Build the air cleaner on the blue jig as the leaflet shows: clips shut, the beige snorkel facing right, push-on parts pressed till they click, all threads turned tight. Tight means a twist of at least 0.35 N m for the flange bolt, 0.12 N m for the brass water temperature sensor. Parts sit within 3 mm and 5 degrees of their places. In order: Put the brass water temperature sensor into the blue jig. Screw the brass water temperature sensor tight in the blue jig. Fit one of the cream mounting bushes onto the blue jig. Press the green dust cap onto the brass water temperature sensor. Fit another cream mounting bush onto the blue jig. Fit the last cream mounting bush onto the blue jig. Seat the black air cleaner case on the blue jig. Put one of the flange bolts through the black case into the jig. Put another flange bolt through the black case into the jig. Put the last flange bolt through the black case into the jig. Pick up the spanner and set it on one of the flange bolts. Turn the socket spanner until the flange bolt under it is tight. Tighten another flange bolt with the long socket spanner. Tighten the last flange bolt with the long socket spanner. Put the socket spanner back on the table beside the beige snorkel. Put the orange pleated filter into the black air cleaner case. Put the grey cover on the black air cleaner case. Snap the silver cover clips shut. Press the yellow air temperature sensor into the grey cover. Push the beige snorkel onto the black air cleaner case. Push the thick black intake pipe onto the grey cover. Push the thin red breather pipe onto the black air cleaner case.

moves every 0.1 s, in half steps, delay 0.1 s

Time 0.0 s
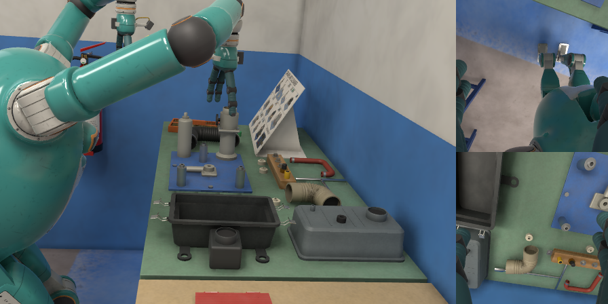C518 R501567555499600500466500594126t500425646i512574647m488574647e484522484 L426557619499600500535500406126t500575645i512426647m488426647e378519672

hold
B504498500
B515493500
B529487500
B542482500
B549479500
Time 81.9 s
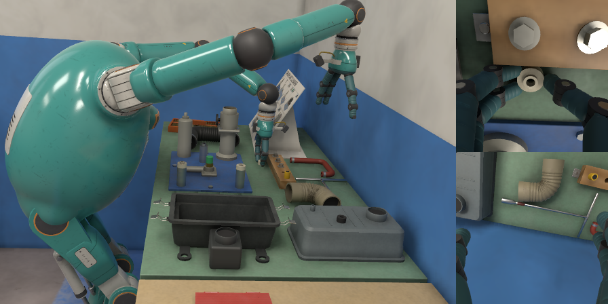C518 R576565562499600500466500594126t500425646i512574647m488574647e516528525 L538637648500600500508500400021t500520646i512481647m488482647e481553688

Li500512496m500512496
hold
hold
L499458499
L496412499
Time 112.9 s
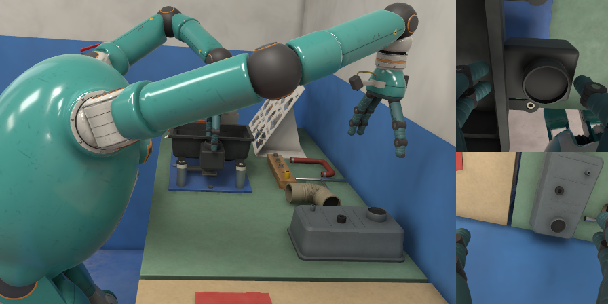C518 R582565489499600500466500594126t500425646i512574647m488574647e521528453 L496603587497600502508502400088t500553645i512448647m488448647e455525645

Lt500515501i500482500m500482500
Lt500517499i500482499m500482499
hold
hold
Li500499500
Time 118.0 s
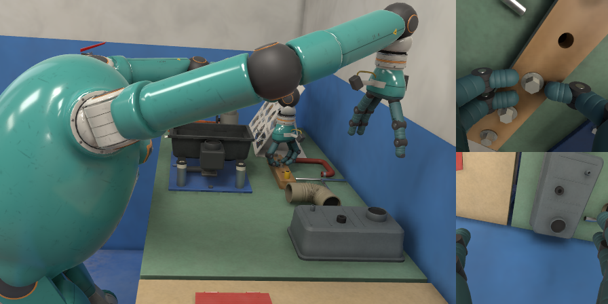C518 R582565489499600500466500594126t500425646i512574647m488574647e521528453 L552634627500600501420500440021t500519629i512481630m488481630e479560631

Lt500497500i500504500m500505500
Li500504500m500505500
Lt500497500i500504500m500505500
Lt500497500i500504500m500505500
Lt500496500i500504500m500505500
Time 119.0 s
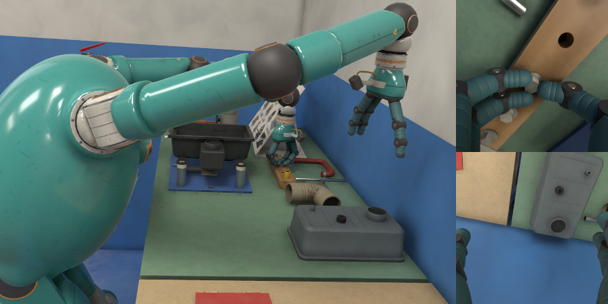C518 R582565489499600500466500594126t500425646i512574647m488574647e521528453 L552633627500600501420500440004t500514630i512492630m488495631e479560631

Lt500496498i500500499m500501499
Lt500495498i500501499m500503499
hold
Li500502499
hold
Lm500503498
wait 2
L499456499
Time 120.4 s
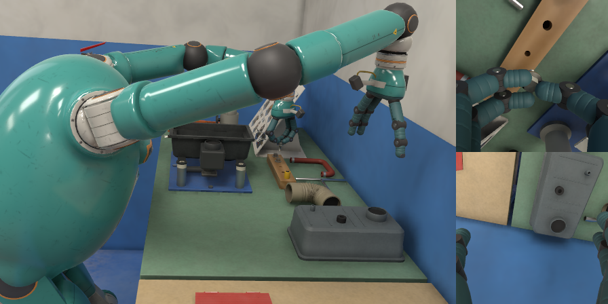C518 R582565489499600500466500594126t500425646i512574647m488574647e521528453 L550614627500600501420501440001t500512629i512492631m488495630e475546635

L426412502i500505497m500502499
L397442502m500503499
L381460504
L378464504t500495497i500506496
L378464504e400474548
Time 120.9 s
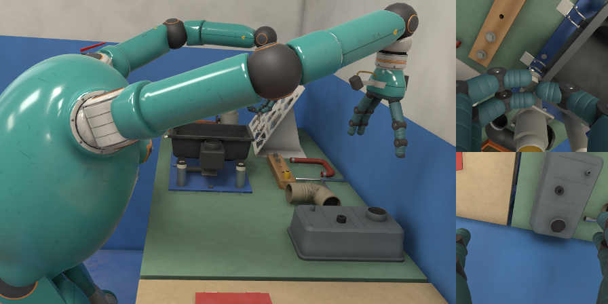C518 R582565489499600500466500594126t500425646i512574647m488574647e521528453 L530590627500600501420501440001t500512629i512492631m488496630e456533649

L380464502
L377464502
L387468503
L429478502
L476494499
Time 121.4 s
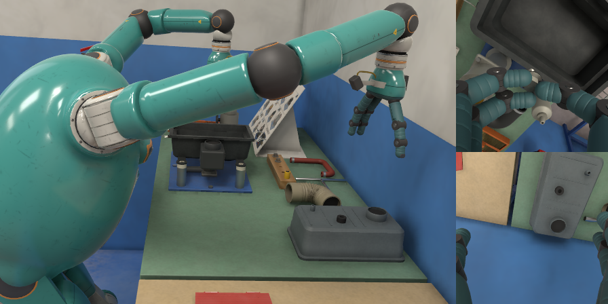C518 R582565489499600500466500594126t500425646i512574647m488574647e521528453 L497580628500600501420501440000t500511629i512492631m488497629e428529660

hold
L503502500500500503500
hold
hold
B496503500
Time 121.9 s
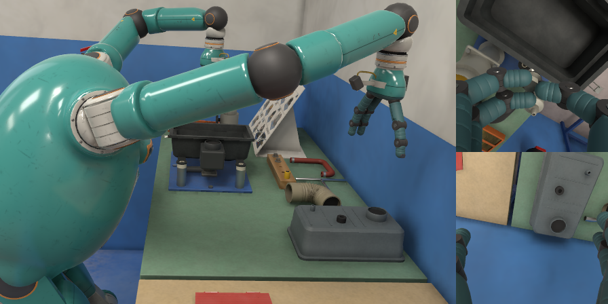C518 R582565489499600499466500594126t500425646i512574647m488574647e521528453 L491578628499600501420500440000t500511629i512492631m488497629e426529660

B489508500
Li500507495m500501500 B480514500
B472520500
B466525500
B461529500
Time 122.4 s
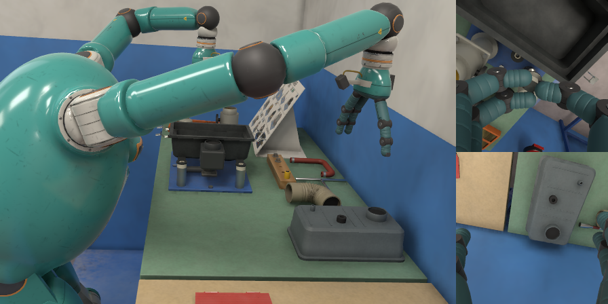C518 R573566492499600500466500594126t500425646i512574647m488574647e512528455 L483578630499600501420500440000t500511629i512492631m488497630e417529663

B456532499
B453534499
B451535500
B451535500
B452535500
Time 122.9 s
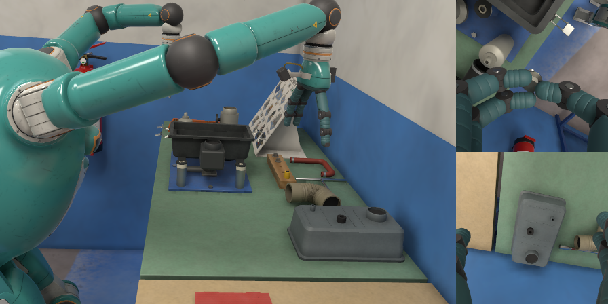C518 R544565500499600500466500594126t500425646i512574647m488574647e483528464 L454578638499600501420500440000t500511629i512492631m488497630e388529671

B454534500
B458531500
Li500507496m500500501 B463527500
B469522500
L504500498i500505497m500503498 B475517499
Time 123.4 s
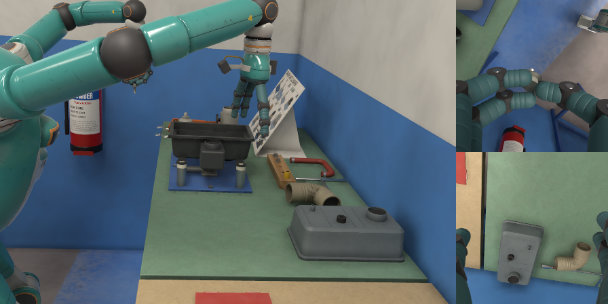C518 R515565509500600499466500594126t500425646i512574647m488574647e455528472 L425578647499600501420500440000t500511629i512492631m488497630e360529679

B483512499
B491507500
hold
hold
hold
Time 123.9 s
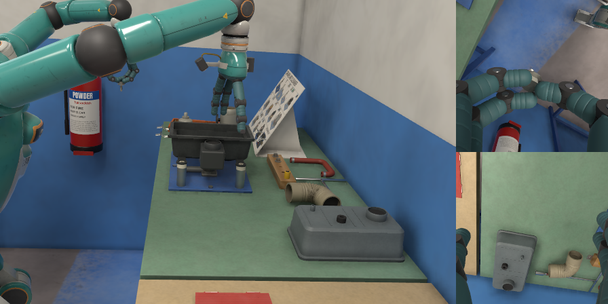C518 R505565511500600499466500594126t500425646i512574647m488574647e445528474 L415578649499600501420500440000t500511629i512492631m488498629e350529682

hold
hold
hold
hold
hold
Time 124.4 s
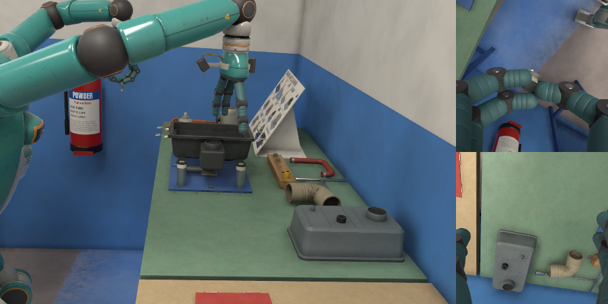C518 R506565511499600500466500594126t500425646i512574647m488574647e445528474 L416578649499600501420500440000t500511629i512491631m488499628e350529682

hold
L534506461500510497500
L570510423501520496500i500505498m500501500
L586512405503524494500t500496498
L585512407501522493500e596488450
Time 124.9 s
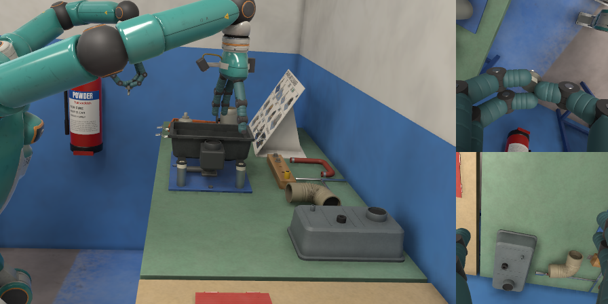C518 R506565511499600499466500594126t500425646i512574647m488574647e445528474 L425580639501600502415502448000t500511629i512491631m488498629e360528679

L581514408501522493500
L579512410504522493500i500504497m500500501
L584512408504524493500
L584512408503524491500e583502424
L584512408501524493500e577506418
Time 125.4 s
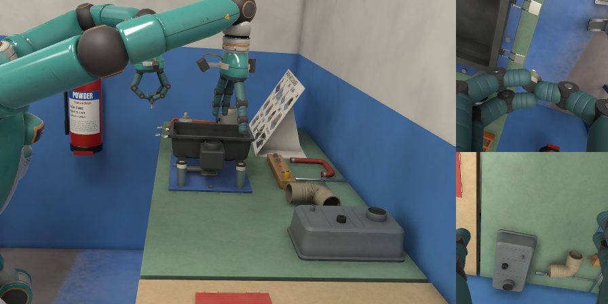C518 R506565511499600499466500594126t500425646i512574647m488574647e445528474 L448583614507600503406508468000t500510629i512491632m488498629e386528663

L582514410503522494500e572510412
L577530416504520493500e564520415
L573548420504520493500e556528418
L559574437503516494500
L544588453501512496500
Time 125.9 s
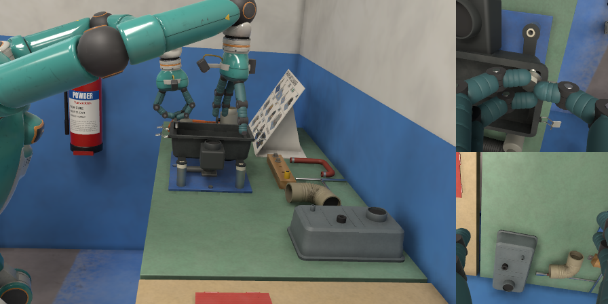C518 R506565511499600499466500594126t500425646i512574647m488574647e445528474 L469592590512599504402513487000t500510629i512491632m488498629e405532639

L523594478501506496500
L510586493500504497500
L500550500
hold
L500500500
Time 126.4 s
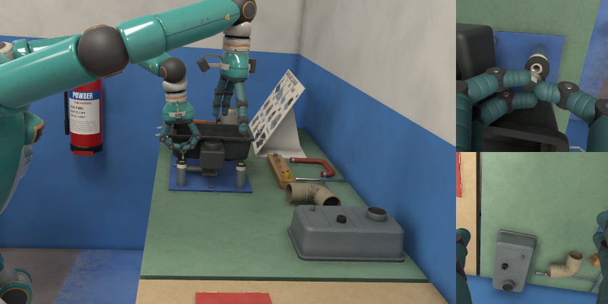C518 R506565511499600499466500594126t500425646i512574647m488574647e445528474 L474612586514599504401515492000t500510629i512491632m488498629e411544633

L500500500
hold
L499504499
L497506497
L497508497
L496508499
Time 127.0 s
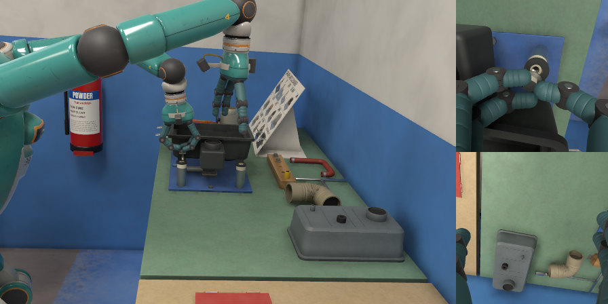C518 R506565511499600500466500594126t500425646i512574647m488574647e445528474 L474612586515599504401515492000t500510629i512491632m488498629e411544633

L497508500
L500506503
L500506503
L500506503
L501508501
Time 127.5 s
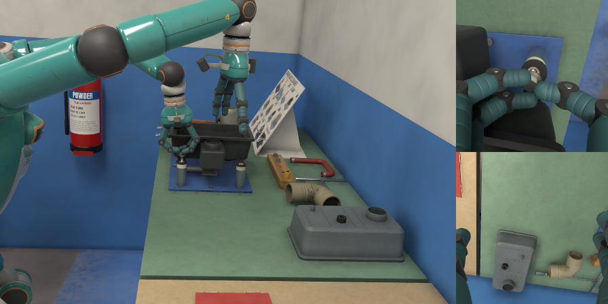C518 R506565511499600500466500594126t500425646i512574647m488574647e445528474 L473614586515599504401515492000t500510629i512491632m488498629e411545634

L501508501
L503508500
L503508500
L501510501
L500510500
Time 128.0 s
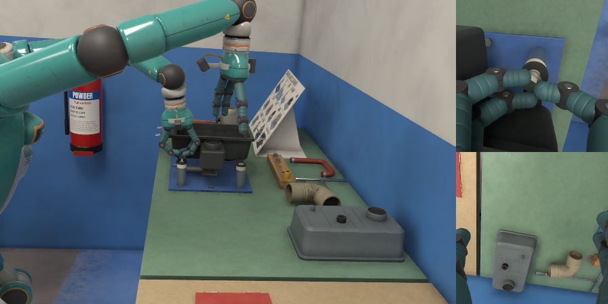C518 R506565511499600500466500594126t500425646i512574647m488574647e445528474 L473616586514599504401515492000t500510629i512491632m488498630e411546634

L500510500
L500510503
L500500500
hold
hold
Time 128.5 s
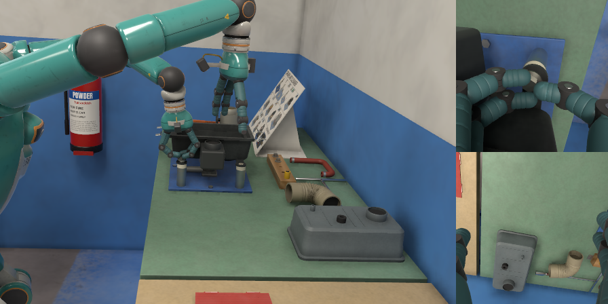C518 R506565511499600500466500594126t500425646i512574647m488574647e445528474 L473618586515599504401515492000t500510629i512491632m488498630e411547634

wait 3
L501500501t500498499
Lt500500499i500502498m500497500
Lt500504500i500497499m500490501
Lt500506501i500494499m500486501
Lt500506501i500493499m500487501
Li500495500
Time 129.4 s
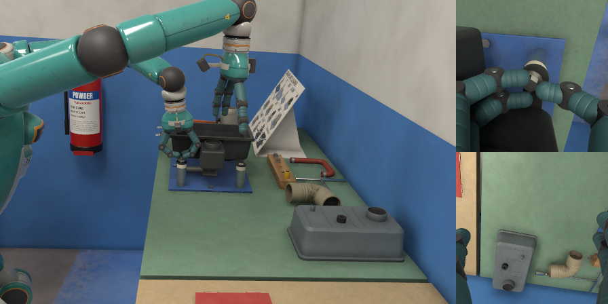C518 R506565511499600500466500594126t500425646i512574647m488574647e445528474 L474618586515599504401515492003t500512629i512490631m488494630e411547634

Lm500497500
hold
hold
hold
L500458500
L499418501500496500500
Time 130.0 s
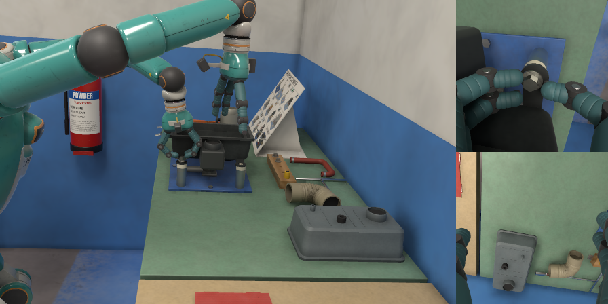C518 R506565511499600500466500594126t500425646i512574647m488574647e445528474 L473617586514599504401515492016t500517629i512484630m488484630e411547634

L492404509497480500500
L481420518494460500500
L475442529492442500500
L469466536490430499500
L464478541489426500500
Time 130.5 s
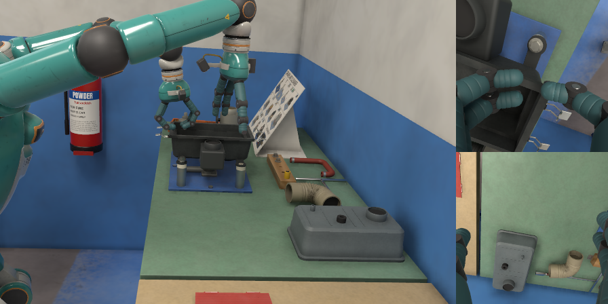C518 R506565511499600500466500594126t500425646i512574647m488574647e445528474 L469596591514599504410514459016t500517629i512484630m488484630e407536637

L466480539489426500500e471474539
Re497494500 L467480538490424502500e470472535
L467480538492424500500
L466486539490426502500
L469476536492426500500
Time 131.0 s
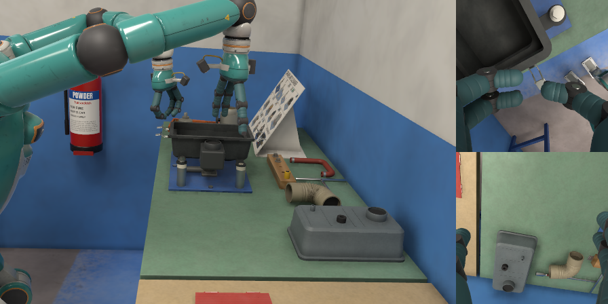C518 R506566511499600499466500594126t500425646i512574647m488574647e445527474 L461592600511599504453509412016t500517629i512484630m488484630e399530648

L466480536492424500500
L466480536492424500500
L467480538492426500500e463478528
L467480538492426500500e464476524
L469480536493426502500e464480524
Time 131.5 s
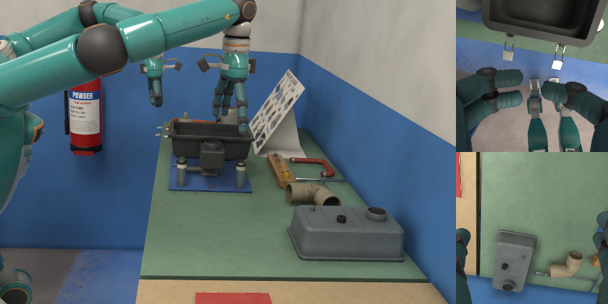C518 R506565511499600500466500594126t500425646i512574647m488574647e445527474 L451586611509600503528501404016t500517629i512484630m488484630e390524657

L469480536493426502500e464480521
L467482538493426502500
L466480539494424500500
L467480538494424500500
L467482538494426503500
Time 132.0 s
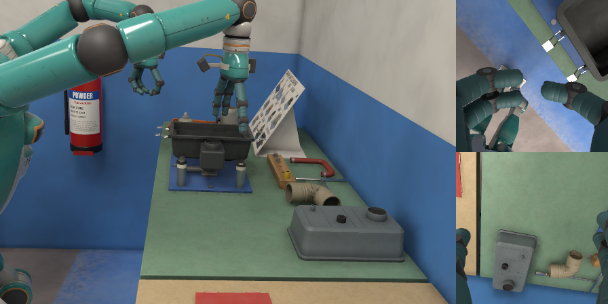C518 R506565511499600500466500594126t500425646i512574647m488574647e445527474 L442580622507600503584496446016t500517629i512484630m488484630e379520664

L467480538494426503500
L469480536496426502500e459484514
L467480538496424502500
L466480536496424502500
L467480538496424502500
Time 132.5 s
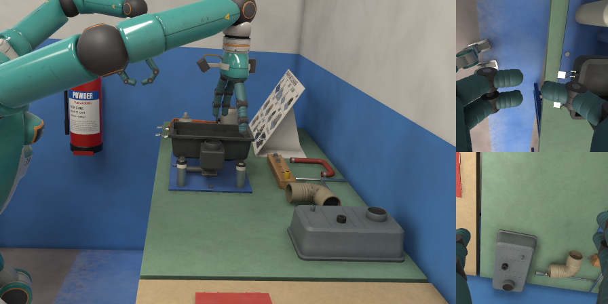C518 R506565511499600500466500594126t500425646i512574647m488574647e445527474 L433575632504600502599496514016t500517629i512484630m488484630e368517669

L467480538497426503500
L467480538497426503500e459492511
L467480538499424501500
L466480536499424501500
L467482538497424503500e467512518
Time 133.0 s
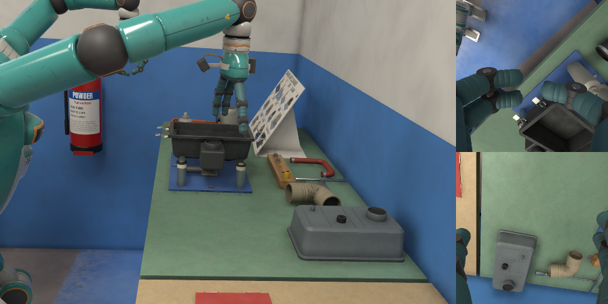C518 R506565511499600500466500594126t500425646i512574647m488574647e445527474 L423569642501600502566498575016t500517629i512484630m488484630e356515673

L467480538497426503500e468514517
L470482535499430501500
L482488522500458500500
L493496507501486501500
L500500500
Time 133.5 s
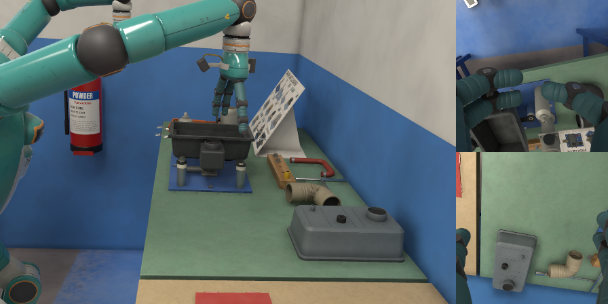C518 R506565511499600500466500594126t500425646i512574647m488574647e445527475 L416565650500600501518499598016t500517629i512484630m488484630e348518677

hold
L500500500500500500500
L500500500 B507501496
B519502488
B532503480
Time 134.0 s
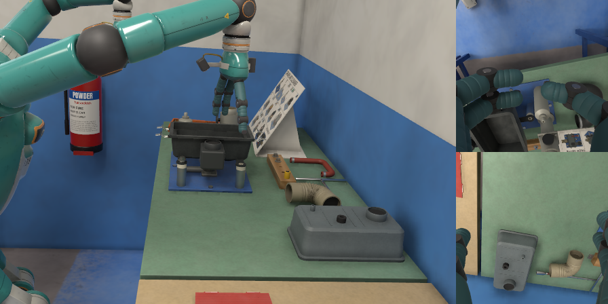C518 R506565510500600500467500594126t500425646i512574647m488574647e445527475 L418564650500600501518499598016t500517629i512484630m488484630e349518677

B544504473
B554505468
B560506464
B562506462
B562505461
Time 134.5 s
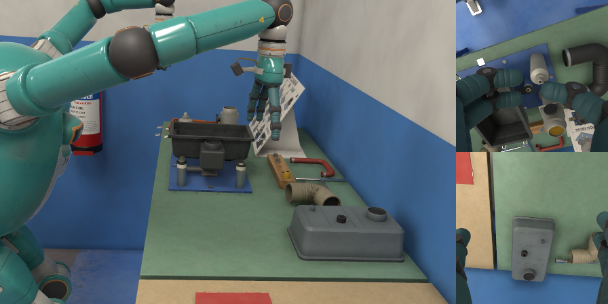C518 R527565502500600500478500598126t500425646i512574647m488574647e460527473 L455565651500600501529499596016t500517629i512484630m488484630e385518685

B558505464
B553505467
B544504473
B532503480
B520502487
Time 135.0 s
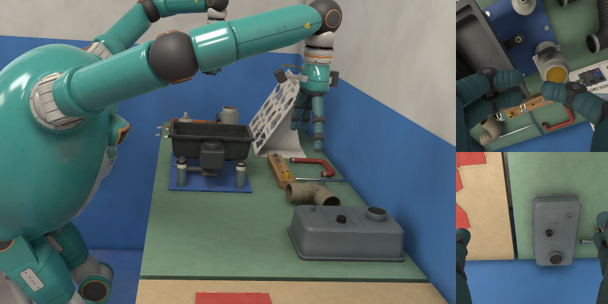C518 R547566490499600500490500599126t500425646i512574647m488574647e477527470 L494565647499600501541499591016t500517629i512484630m488484630e431518689

hold
hold
L500498500500506500500t500501500 B500500500
L533502500500532500500t500505500i500496500m500496500
L569508499500562500500
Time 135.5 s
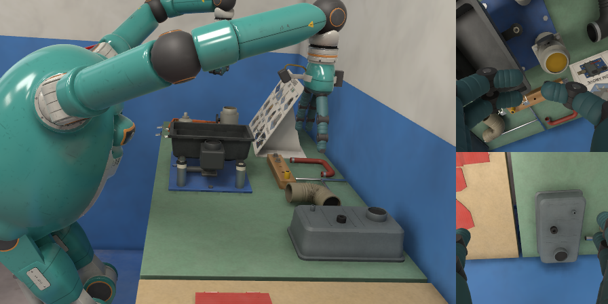C518 R548565488500600500492500600126t500425646i512574647m488574647e480527469 L498564646500600501547499588017t500517629i512484630m488484630e439518689

L581510496501576501500t500503500
L575510496500578500500m500498500
L572512496500578500500i500499500e551506466
L572516499500578500500e550508465
L571516498501578499500e547512465
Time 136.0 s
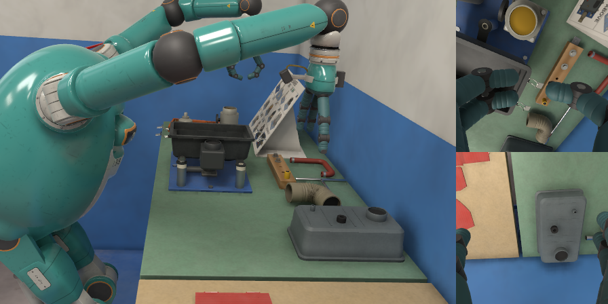C518 R548565488499600500492500600126t500425646i512574647m488574647e480527469 L519568645499600501593501537025t500521629i512480630m488480630e454519681

L565516498501578499500e546518466
L559514495500578500500e540518466
L556516495499580499500
L552516497501578499500
L549516497501578499500
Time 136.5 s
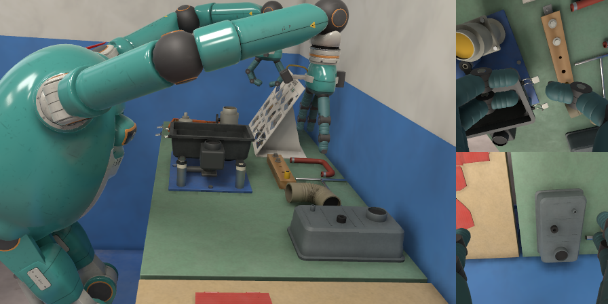C518 R548565488499600500492500600126t500425646i512574647m488574647e480527469 L535572645499600501596501472025t500521629i512480631m488480630e467523671

L542516496500578500500
L538516495500580500500
L532516495500578500500
L528516493500578500500
L522516494501578499500
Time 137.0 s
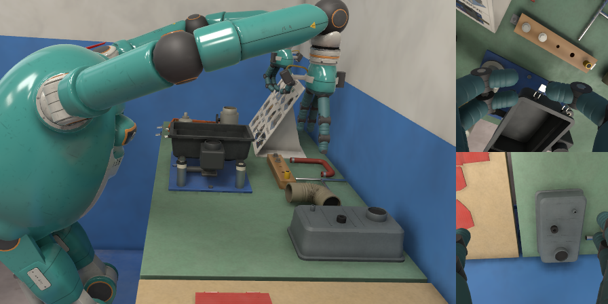C518 R548565488499600500492500600126t500425646i512574647m488574647e480527469 L546576644499600501552502415025t500521629i512480631m488480630e476530662

L518516492500580497500
L513516493499580499500
L510518493500580500500
L508524491500576500500
L507536493500574500500e504512501
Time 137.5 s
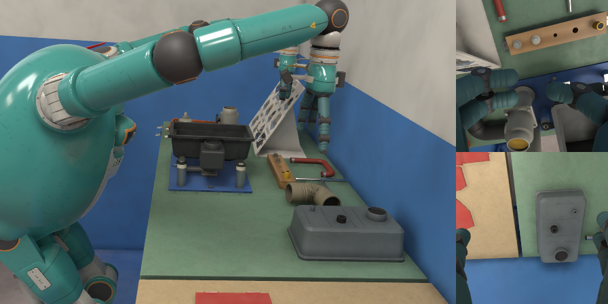C518 R548565488499600500492500600126t500425646i512574647m488574647e480527469 L551581642500600501473501404025t500521629i512480631m488480630e479534658

L503572494500564500500
L501606496500552500500
L500626497500544500500
L498626496500542500500
L498618496500534500500
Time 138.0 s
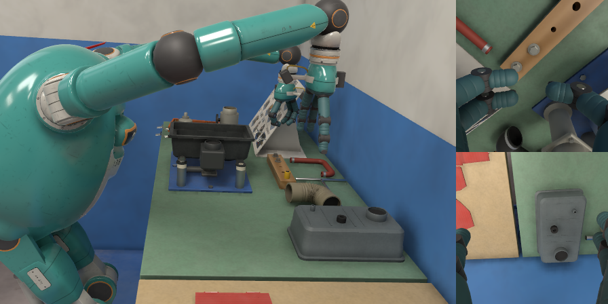C518 R548565488499600500492500600126t500425646i512574647m488574647e480527469 L551607640499600501428500431025t500521629i512480631m488480630e481544661

L500600497500524500500
L499560499499512499500
L500520500
L500500500
hold
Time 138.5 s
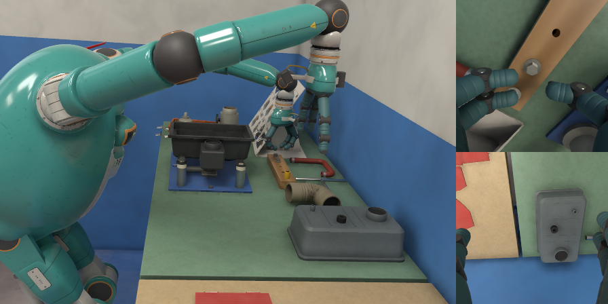C518 R548565488499600500492500600126t500425646i512574647m488574647e480527469 L551624640500600501418500443025t500521629i512480631m488480630e481554663

L500504500
L501526499501498501500
L501548499501496501500
L501546499
L500532500500498500500
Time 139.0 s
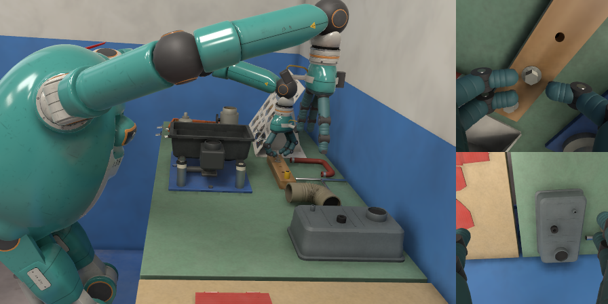C518 R548565488499600500492500600126t500425646i512574647m488574647e480527469 L551631639499600501419500441025t500521629i512480631m488480630e482557662

L500516500
hold
hold
Lt500496500i500504500m500504500
Lt500495500i500505500m500505500
Li500505500m500505500
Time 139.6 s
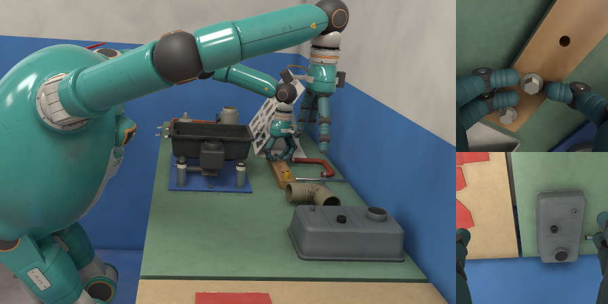C518 R548565488499600500492500600126t500425646i512574647m488574647e480527469 L551634639499600501419500441021t500520629i512481631m488481630e482559662

Lt500497500i500505500m500505500
Lt500498500i500505500m500505500
Lt500497500i500505500m500505500
Lt500497500i500505500m500505500
Lt500496500i500505500m500505500
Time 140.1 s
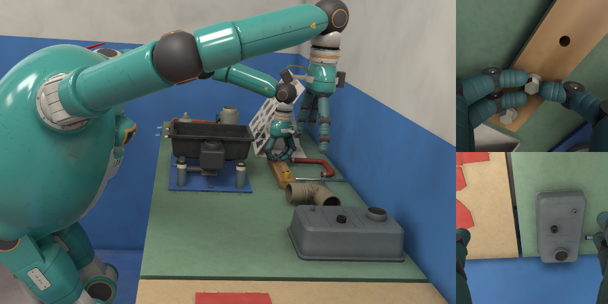C518 R548565488499600500492500600126t500425646i512574647m488574647e480527469 L551634639499600501419500441009t500515629i512489631m488488631e482559662

Lt500496500i500505500m500505500
Lt500496500i500505500m500505500
Lt500500499i500501499m500500499
Lt500498498i500502498m500502498
Lt500496496i500503497m500503497
Lt500496497
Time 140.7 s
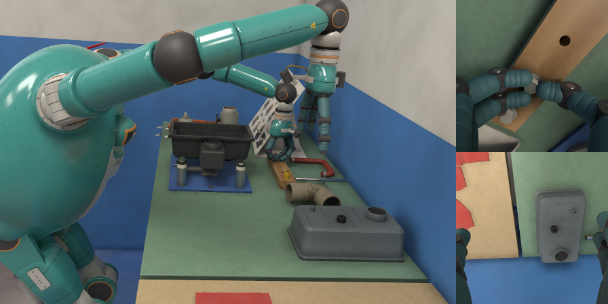C518 R548565488499600500492500600126t500425646i512574647m488574647e480527469 L551634639499600501419500441003t500512629i512492631m488492631e482559662

Lt500495498i500504498m500504498
hold
hold
L499456499t500496498
L498408496t500497498
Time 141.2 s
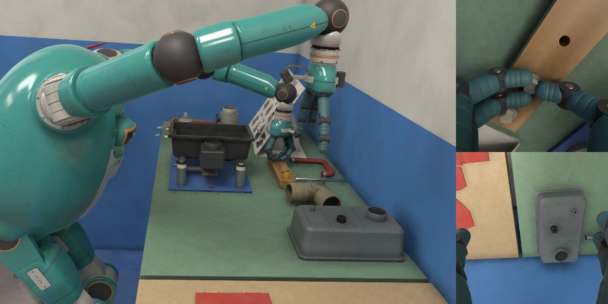C518 R548565488499600500492500600126t500425646i512574647m488574647e480527469 L551633639499600501419500441002t500511629i512492631m488492631e482559662

L495380490500502500500e492432500
L490380485500504503500t500497499i500503498
L488376483500506503500m500503498
L488376483500506503500t500498499
L488376481500506503500t500497499
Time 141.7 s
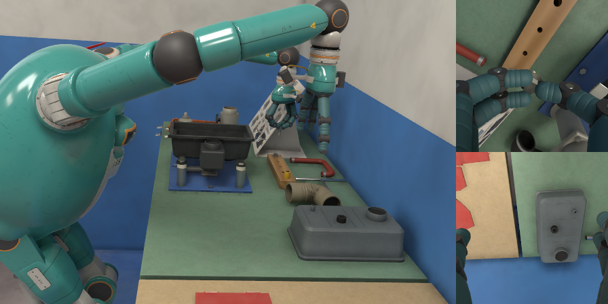C518 R548565488499600500492500600126t500425646i512574647m488574647e480527469 L549601636498600501418499443002t500511629i512492631m488492631e480544661

L484384471502510504500
L464418444500518506500
L445456415500526508500m500503499
L433482402499530510500
L430496396499532510500e499486483
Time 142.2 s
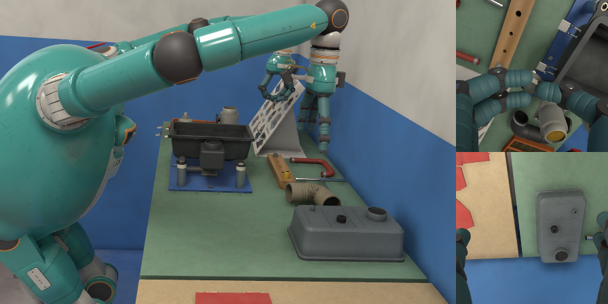C518 R548565488499600500492500600126t500425646i512574647m488574647e480527469 L540578621494600502410495458002t500511629i512492631m488492631e479532656

L430504396498532511500m500503498e504490476
L432516400498532511500e509496470
L442546415496526510500
L454580432496520507500
L470602456497514506500
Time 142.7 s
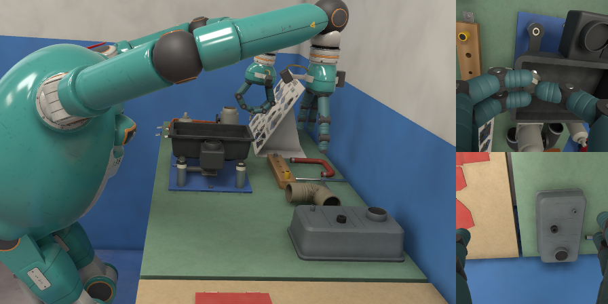C518 R548565488499600500492500600126t500425646i512574647m488574647e480527469 L523582597486599503402487482002t500511629i512492631m488492631e481531650

L479608469497510503500
L490602485
L494588495499502501500
L499550499
hold
